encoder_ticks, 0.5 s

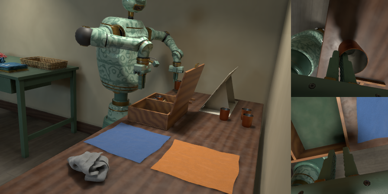R joints 109 87 -112 129 118 -100 75, 327 -379 204, -1 2 -100, -4 -100 -2, 16. L joints 91 84 -117 131 -135 79 118, 292 363 98, 1 0 -100, 100 -2 1, 5. Torso joints 386. Base. Camera 846 -1551 516, -37 89 -28, 91 40 7
3289,3037,777,3512,3387,908,2900,16,3083,3008,712,3537,516,2947,3385,5,386,0,0,2048

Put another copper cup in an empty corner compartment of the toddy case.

3290,3038,777,3512,3388,906,2901,16,3199,2884,724,3579,575,3053,3475,5,385,0,0,2048
